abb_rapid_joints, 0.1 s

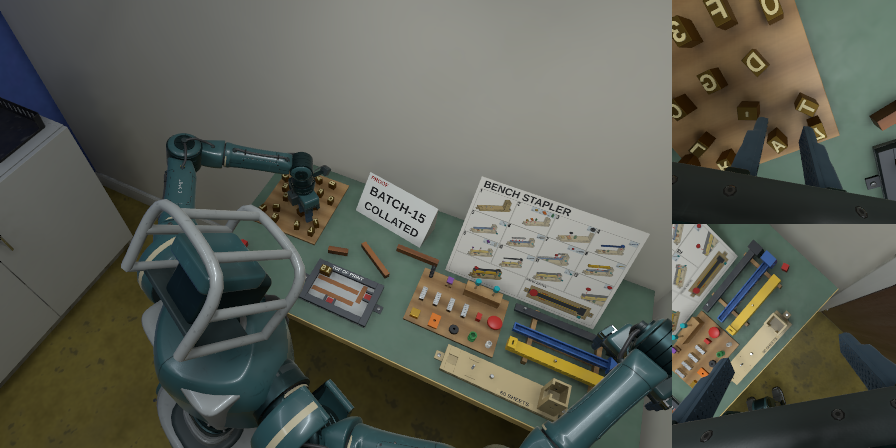R joints 125 55 -98 53 -89 102 -172, 531 -517 383, 29 -5 -96, -20 -98 -1, 110. L joints 98 61 -111 100 91 -75 27, 459 323 61, 0 -1 -100, -20 -98 0, 34. Torso joints 353. Base. Camera -37 -395 1203, 38 45 -81, 76 -65 1
T_ROB_R: MoveAbsJ [125.0,55.1,-97.7,52.6,-89.3,102.1,-172.3], vmax, fine, tool0;
T_ROB_R: g_MoveTo 110.0;
T_ROB_L: MoveAbsJ [97.5,60.6,-110.5,99.9,91.4,-75.2,26.7], vmax, fine, tool0;
T_ROB_L: g_MoveTo 34.0;
Set_torso [353.4];
Set_base [0.0,0.0,0.0];

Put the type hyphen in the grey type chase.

T_ROB_R: MoveAbsJ [124.9,55.1,-97.6,52.6,-89.3,102.0,-172.4], vmax, fine, tool0;
T_ROB_L: MoveAbsJ [96.8,61.9,-110.7,94.6,92.1,-74.6,30.3], vmax, fine, tool0;
Set_base [-0.1,0.2,0.0];
